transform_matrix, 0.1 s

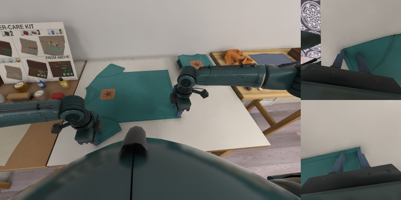R 421 -168 799, -1 0 -100, -100 1 1, 38. L 326 194 795, -1 0 -100, 100 -1 -1, 38. Base. Head -6 52. Camera 104 -7 1298, 62 -6 -78, -10 -100 0
right matrix: -0.010 -1.000 -0.009 0.421 -1.000 0.010 0.003 -0.168 -0.003 0.009 -1.000 0.799; gripper: 0.038
left matrix: 0.009 1.000 -0.009 0.326 1.000 -0.009 0.002 0.194 0.002 -0.009 -1.000 0.795; gripper: 0.038
base: 0.000 0.000 0.000
head: -0.098 0.901

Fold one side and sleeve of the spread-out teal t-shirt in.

right matrix: -0.010 -1.000 -0.009 0.421 -1.000 0.010 0.003 -0.168 -0.003 0.009 -1.000 0.797
left matrix: 0.008 1.000 -0.008 0.326 1.000 -0.008 0.001 0.194 0.001 -0.008 -1.000 0.794
